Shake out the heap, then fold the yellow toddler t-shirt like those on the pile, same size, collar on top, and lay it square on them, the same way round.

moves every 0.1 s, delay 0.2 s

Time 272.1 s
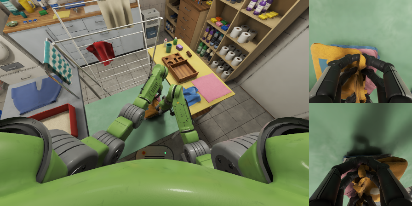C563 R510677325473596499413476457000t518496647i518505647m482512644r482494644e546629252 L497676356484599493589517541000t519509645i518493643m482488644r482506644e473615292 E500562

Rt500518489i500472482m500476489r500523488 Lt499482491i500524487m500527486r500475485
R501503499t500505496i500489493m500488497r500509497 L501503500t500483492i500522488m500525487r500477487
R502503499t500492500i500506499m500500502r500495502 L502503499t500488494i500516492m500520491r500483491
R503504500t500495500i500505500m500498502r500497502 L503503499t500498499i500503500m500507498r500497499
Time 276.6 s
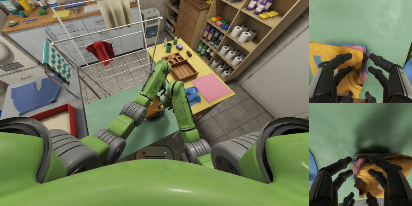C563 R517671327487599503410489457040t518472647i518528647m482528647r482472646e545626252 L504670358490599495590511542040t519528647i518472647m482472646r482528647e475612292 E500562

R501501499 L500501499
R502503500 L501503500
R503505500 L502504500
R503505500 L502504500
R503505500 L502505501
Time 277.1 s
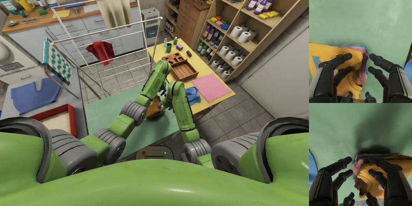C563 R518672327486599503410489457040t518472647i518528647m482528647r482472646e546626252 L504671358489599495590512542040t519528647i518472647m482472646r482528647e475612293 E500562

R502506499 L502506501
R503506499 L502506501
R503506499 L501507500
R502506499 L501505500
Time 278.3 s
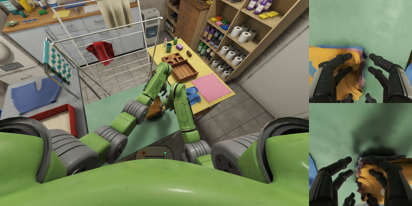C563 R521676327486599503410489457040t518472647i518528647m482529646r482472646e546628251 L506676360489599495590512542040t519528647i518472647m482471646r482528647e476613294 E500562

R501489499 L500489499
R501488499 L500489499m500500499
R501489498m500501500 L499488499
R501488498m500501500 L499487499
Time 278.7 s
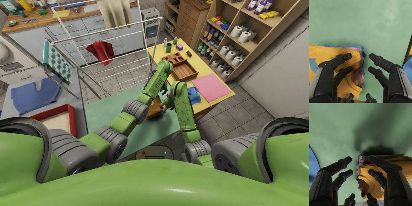C563 R521672327486599503410489457040t518472647i518528647m482527646r482472646e546626251 L506672360490599495590511541040t519528647i518472647m482473647r482528647e476611294 E500562

R501487498 L499487499m500499500
R501485497 L500486499
R500486497 L500486499
R500491498 L499490499
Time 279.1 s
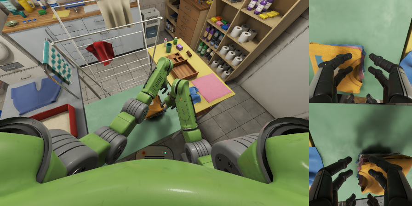C563 R522667327486599503410489457040t518472647i518528647m482528646r482472646e546624252 L506667360490599496590511542040t519528647i518472647m482472646r482528647e477609294 E500562

L499496499
hold
hold
R502494499501500500500t500497500i500503500m500503500r500497500 L497492498501497499500t500502500i500498500m500497500r500502500
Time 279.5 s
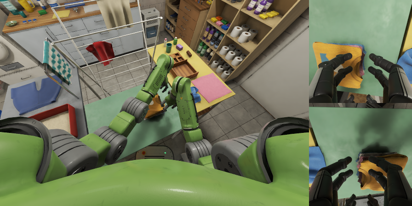C563 R522663326486599503410489457040t518472647i518528647m482528646r482472646e546623252 L506663360490599495590511542040t519528647i518472647m482472646r482528647e477608295 E500562

R504488498503500500500 L493485496502495498500
R504486497504500500500t500496500i500505500m500505500r500495500 L491482495502494498500t500505500i500495500m500495500r500505500
R504487497503500499500t500498500i500502500m500502500r500497500 L490483494502494498500t500502500i500498500m500498500r500502500
R505488498503499499500t500496500i500505500m500505500r500495500 L488484494502493498500t500505500i500495500m500495500r500505500
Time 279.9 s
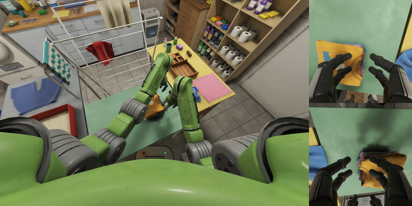C563 R524660326486599506410490457045t518469647i518530647m482530646r482470646e546622250 L505659359492600497588509546043t519530647i518470647m482470646r482530647e475608293 E500562

R505489499503499499500t500498500i500502500m500502500r500498500 L487486494501493498500t500502500i500497500m500498500r500502500
R505490500503500499500t500495500i500506500m500506500r500495500 L487488495501494498500t500505500i500494500m500494500r500506500
R505490500503500500500t500498500i500502500m500502500r500498500 L486490494502494499500t500502500i500498500m500498500r500503500
R506491500503499500500t500494500i500506500m500506500r500494500 L485492493502493499500t500505500i500494500m500494500r500506500
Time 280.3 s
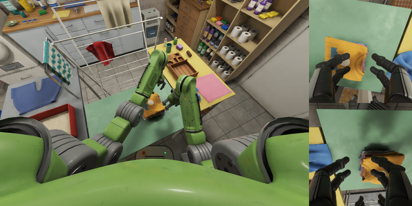C563 R526655326487599510410493456052t518466647i518534647m482534646r482466646e547621249 L500652357495600499583504555052t519534647i518466647m482466646r482534647e472608290 E500562

R507492500503499499500t500498500i500502500m500502500r500497500 L484494492501493498500t500502500i500498500m500498500r500502500
R507492500503500499500t500494500i500506500m500506500r500494500 L482495493501493498500t500506500i500494500m500494500r500506500
R506492500502500500500t500498500i500503500m500503500r500497500 L481495493502493498500t500502500i500498500m500498500r500502500
R506492501502500500500t500495500i500506500m500506500r500494500 L479495493502493499500t500506500i500494500m500494500r500506500
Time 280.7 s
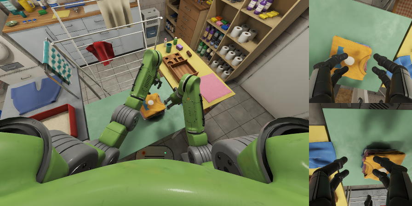C563 R529651327488598515411496455061t518461647i518538647m482539646r482461646e547620247 L494649354498600502578500563061t519538647i518462647m482461646r482538647e467609286 E500562

R507493501503500499500t500498500i500503500m500502500r500497500e500500501 L478495492502493499500t500502500i500497500m500497500r500503500e488499488
R508493501503499499500t500495500i500505500m500505500r500495500 L476495492502493498500t500505500i500494500m500494500r500506500
R508493500503499499500t500497500i500502500m500503500r500498500 L475495492502493498500t500502500i500497500m500497500r500503500
R508493500503500500500t500494500i500505500m500506500r500495500 L473496492502493498500t500505500i500495500m500495500r500505500
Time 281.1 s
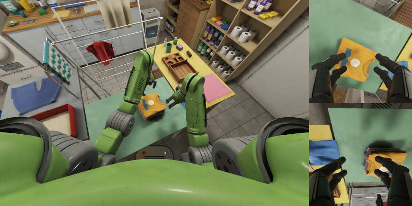C563 R532649328488598518411498455071t518457647i518544647m482543647r482456646e547620247 L485648352500600505570496571071t519543647i518457647m482457646r482543647e462611280 E500562

R508493502503500500500t500498500i500503500m500503500r500497500 L471496492502493499500t500503500i500497500m500497500r500503500
R509494502502500499500t500495500i500506500m500505500r500494500 L470496492501493499500t500505500i500495500m500495500r500505500
R510494502502500499500t500498500i500503500m500502500r500497500 L469497492501493498500t500503500i500497500m500498500r500503500
R510494502503499499500t500495500i500505500m500505500r500495500 L467497492502493498500t500505500i500495500m500495500r500505500
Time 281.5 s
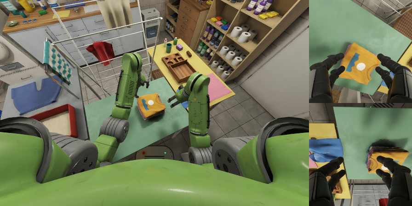C563 R536646329488597522411500454080t518452647i518548647m482548647r482452647e548620246 L473646349503600509562491578080t519548647i518452647m482452647r482548647e456613274 E500562

R510494502503499499500t500498500i500502500m500502500r500498500 L466497491502493499500t500502500i500498500m500498500r500502500
R509495502503500500500t500495500i500505500m500506500r500495500e500497498 L465497491502493499500t500505500i500495500m500494500r500505500
R510495502503500500500t500499500i500502500m500502500r500499500 L464498491502493498500t500501500i500498500m500498500r500502500
R511496503503500499500t500495500i500506500m500506500r500495500 L462498490502493498500t500505500i500494500m500494500r500506500
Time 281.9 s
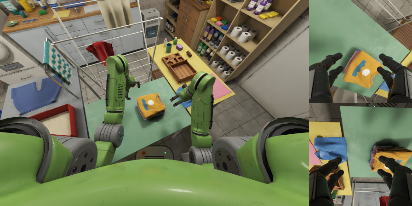C563 R541643330488596526412502453090t518447647i518553647m482553647r482447647e548619246 L456645345505599513552486584090t519553647i518447647m482447647r482553647e450615267 E500562

R511496503503500499500t500498500i500502500m500501500r500498500 L460498490502493499500t500502500i500498500m500498500r500502500
R511496504t500494500i500506500m500506500r500494500 L459498491501494499500t500506500i500494500m500494500r500506500
R510497503502500500500m500504500 L461499491501494499500m500496500
R506499502502500500500e500505502 L476499494501496499500
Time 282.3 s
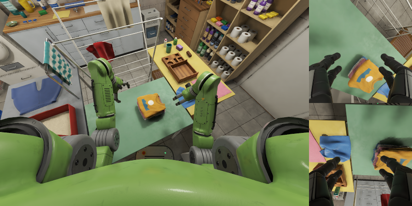C563 R545642332489595530412505453098t518443647i518557647m482557647r482444647e548619246 L441644342507598516544482588097t519557647i518443647m482443647r482557647e447616263 E500562

R503499500e500508503
R502499499t500498500i500502500m500502500r500497500e501509505 L496499498500499501500t500502500i500498500m500497500r500502500e500500501
R506499501501499500500m500503500 L480499495501496500500e496499497
R509499503502499499500 L468500492502495499500
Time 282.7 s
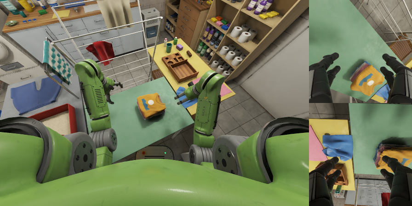C563 R548640333489594532412505453106t518439647i518561647m482560647r482440647e549620247 L433643340508598518539481590105t519561647i518439647m482439647r482561647e445615262 E500562

R506499501 L477499493501497499500
R502499499 L492499497
L499500499
hold
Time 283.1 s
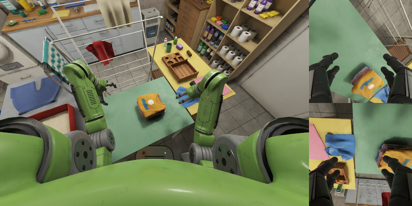C563 R550640334489594533412507453109t518437647i518562647m482563647r482437647e549621248 L423642338508598520534479592109t519563647i518438647m482437647r482562647e443614261 E500562

hold
hold
L501499499
L501498499
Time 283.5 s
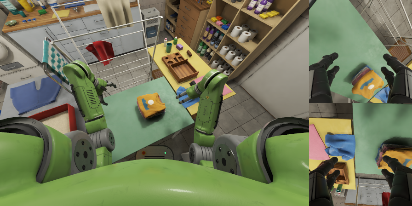C563 R550640334490594533412507453109t518437647i518562647m482563647r482437647e549621248 L423642338508598519534479592109t519563647i518438647m482437647r482562647e443614261 E500562

L501499499
hold
hold
hold
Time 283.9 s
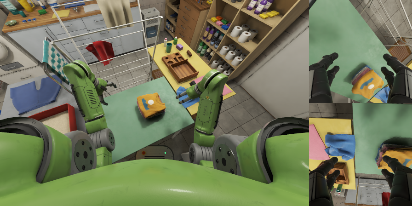C563 R550640334490594533412507453109t518437647i518562647m482563647r482437647e549621248 L424642338508598519534479592109t519563647i518438647m482437647r482562647e443614261 E500562

hold
hold
hold
hold
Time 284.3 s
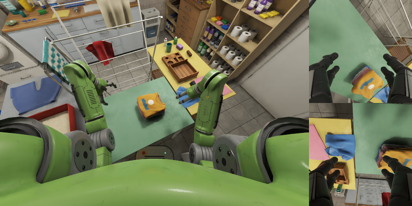C563 R550640334490594533412507453109t518437647i518562647m482563647r482437647e549621248 L424642338508598519534479592109t519563647i518438647m482437647r482562647e443614261 E500562

hold
hold
hold
hold
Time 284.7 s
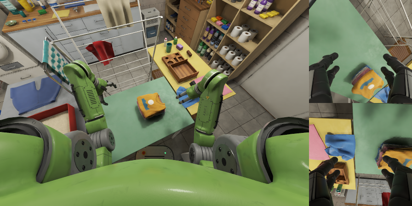C563 R550640334490594533412507453109t518437647i518562647m482563647r482437647e549621248 L424642338508598519534479592109t519563647i518438647m482437647r482562647e443614261 E500562

done
